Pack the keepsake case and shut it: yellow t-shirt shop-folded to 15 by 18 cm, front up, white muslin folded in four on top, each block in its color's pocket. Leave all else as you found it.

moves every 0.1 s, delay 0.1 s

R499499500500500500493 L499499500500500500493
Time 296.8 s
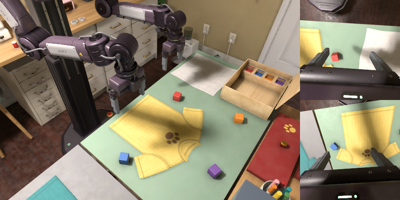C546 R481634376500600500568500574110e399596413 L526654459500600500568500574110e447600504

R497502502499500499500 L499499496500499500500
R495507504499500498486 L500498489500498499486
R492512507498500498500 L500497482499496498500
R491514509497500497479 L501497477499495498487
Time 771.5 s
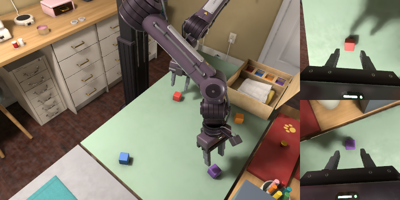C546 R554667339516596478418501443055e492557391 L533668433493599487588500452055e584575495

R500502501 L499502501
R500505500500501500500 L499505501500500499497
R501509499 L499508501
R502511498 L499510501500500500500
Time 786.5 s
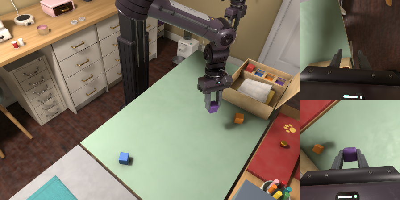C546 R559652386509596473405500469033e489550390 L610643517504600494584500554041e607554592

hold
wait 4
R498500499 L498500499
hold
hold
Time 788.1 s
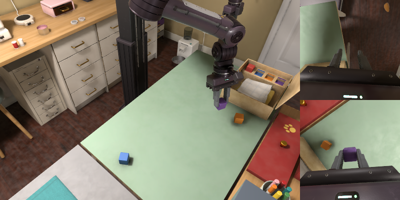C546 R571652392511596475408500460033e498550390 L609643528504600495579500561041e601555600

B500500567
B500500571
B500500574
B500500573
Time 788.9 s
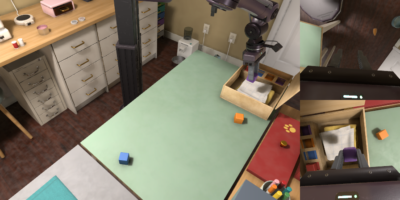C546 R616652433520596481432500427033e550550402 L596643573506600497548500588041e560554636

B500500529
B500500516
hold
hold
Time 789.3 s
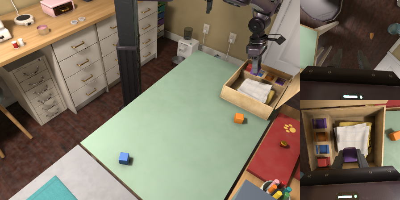C546 R622652443522596482438500422033e561550408 L592643581506600497541500591041e548554642

hold
hold
hold
R505499501
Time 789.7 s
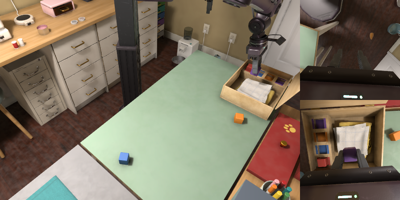C546 R622652442522596483438500422033e561550408 L592643580506600497541500591041e548555641

R512500502
R517501503500501500500
R520501503
R522502503
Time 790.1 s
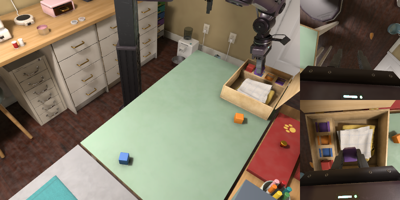C546 R628652443521596482437500422033e563550411 L592643580506600497541500591041e548555641

R524502503500501500500
R526503504
R527503504500501499500
R526503504
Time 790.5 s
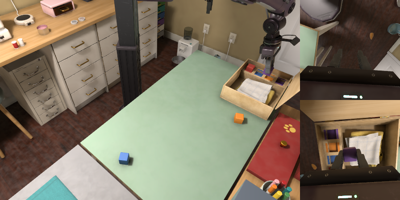C546 R639654445521596482436500423033e569552419 L592643580506600497541500591041e548555641

R524503504500501500500
R522503503
R520503503
R516504502
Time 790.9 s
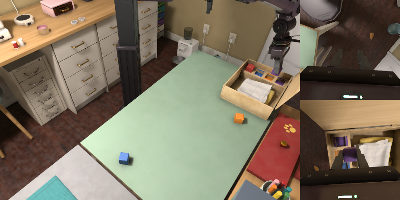C546 R650656446520596482435499424033e575555429 L592643580506600497541500591041e548554641

R513505501500501499500
R510506500
R507507500
R506508500
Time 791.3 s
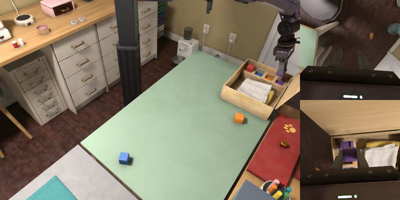C546 R656659447521596482435500424033e578559437 L592643580506600497541500591041e548554641

R506509500
R505510500
R504510500
R503509500
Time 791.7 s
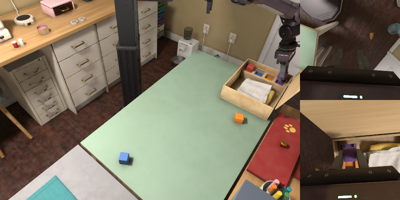C546 R660663448521596482435500424033e579563444 L592643580506600497541500591041e548554642

R502507500
R500505500
R499503499
hold
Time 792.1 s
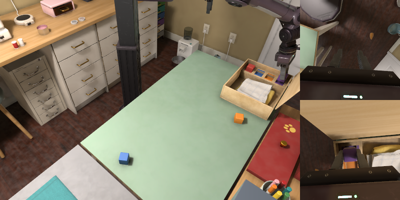C546 R662667448521596482435500424033e579568452 L592643581506600497541500591041e548554641

hold
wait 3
R496499499
R496500499
R495501499
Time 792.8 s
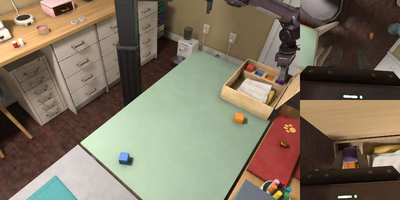C546 R662667448521596482435500424033e579568453 L592643580506600497541500591041e548554641

R495501499
R496501498
R496502499
R496503499
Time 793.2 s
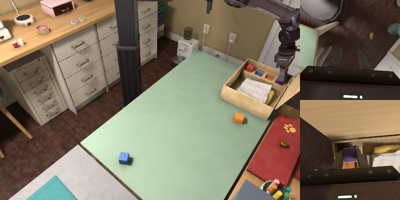C546 R661668448521596482435500424033e579569453 L592643580506600497541500591041e548554642

R496504499
R496505499e498510516
R496504500e497509516
R496503500e498507512
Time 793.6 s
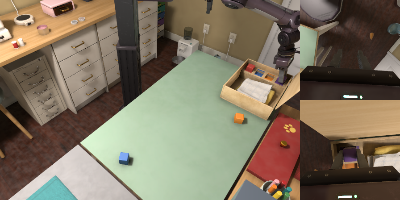C546 R661671447521596482435500424033e579572457 L592643580506600497541500591041e548554641

R496502499500500500510e498506508
R496500499500500500508e499504505
Re499503503
hold
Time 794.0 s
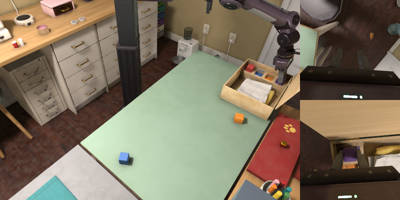C546 R661672448521596482435500424033e578574460 L592643581506600497541500591041e548555641

hold
hold
hold
hold
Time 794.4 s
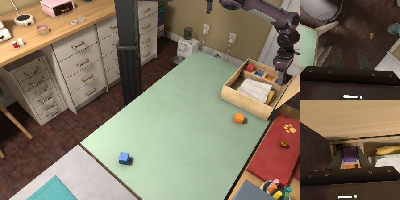C546 R662673448521596482435500424041e578574460 L592643580506600497541500591041e548555641

hold
R497494500501500499500e500499497
R495489499e502497491
R493485498500500501500e501490478
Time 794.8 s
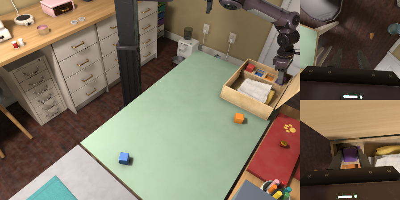C546 R662672448521596482435500424041e578573459 L592643581506600497541500591041e548555641

R491483499e501487471
R493481500e500487475
R494481501e499489484
R494484501500500500500e499492490
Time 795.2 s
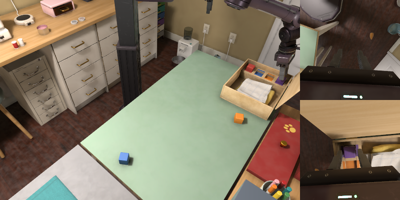C546 R661665448521596482435500424041e579568447 L592643580506600497541500591041e548555642

R493488501e499494492
R491491498500499500500
R488493495
R483494490501498500500
